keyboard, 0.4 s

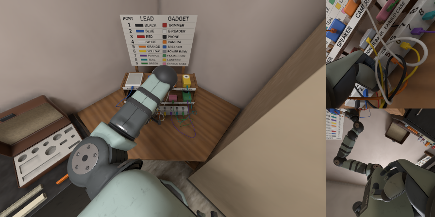R 103 528 -30, 1 -91 42, -94 13 32, 14, tips 15 21 91, 14 58 92, 6 36 62, -9 34 55. L -72 663 476, 5 97 24, -14 25 -96, 0, tips 18 -37 68, 15 -37 103, 5 -37 62, -8 -34 55. Base. Head 39 52. Camera 1510, 0 78 62, 100 0 0

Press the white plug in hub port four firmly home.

L> d1 f1 s7 index 0 -2 0
